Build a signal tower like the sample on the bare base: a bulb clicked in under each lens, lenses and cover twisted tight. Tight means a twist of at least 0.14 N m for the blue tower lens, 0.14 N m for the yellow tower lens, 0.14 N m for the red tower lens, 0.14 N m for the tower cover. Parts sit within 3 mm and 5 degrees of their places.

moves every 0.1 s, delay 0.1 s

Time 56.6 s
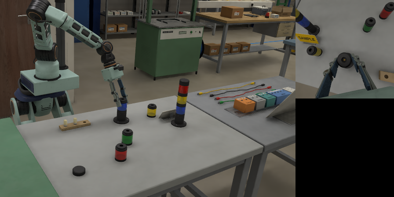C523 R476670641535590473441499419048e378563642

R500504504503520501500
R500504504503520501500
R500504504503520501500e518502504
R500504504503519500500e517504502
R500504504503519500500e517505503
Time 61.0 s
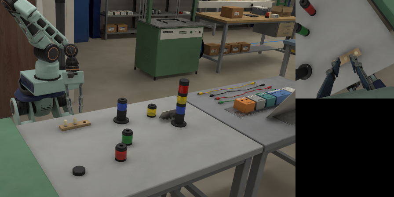C523 R421675616512595470407500464036e343557652

hold
hold
R500501500500500500496
R500505500
R499511500500499500500
R499515500
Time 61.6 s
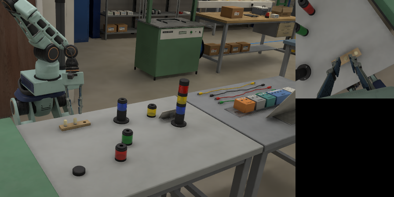C523 R421677616512595470407500464032e344558651

R499518500
R500518501
R500516501e505508488
R500511500
R499508500
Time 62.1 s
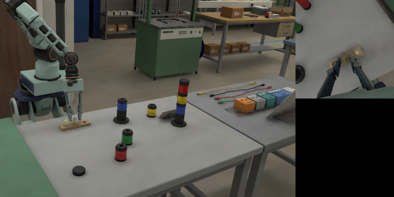C523 R421686616512595470407500464032e347561645

hold
R500501500
hold
R500500500500500500468
hold
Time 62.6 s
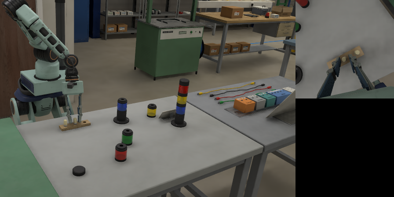C523 R421687616512595470407500464029e348562645

hold
hold
hold
hold
hold
